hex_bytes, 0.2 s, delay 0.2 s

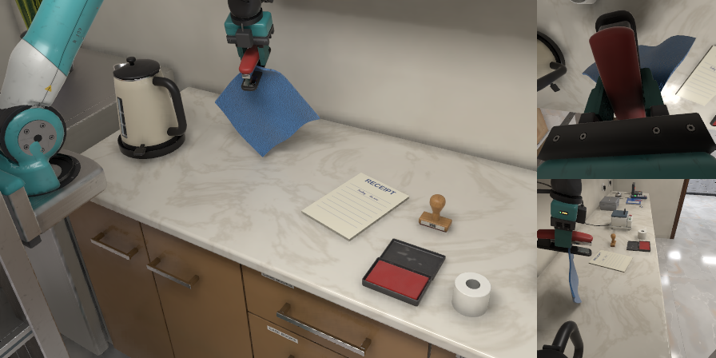R -70 512 1242, 7 97 24, 96 0 -28, 35. Camera 786, -4 57 82, 100 7 0

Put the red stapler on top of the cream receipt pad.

6B27F887780F8BC804BB3
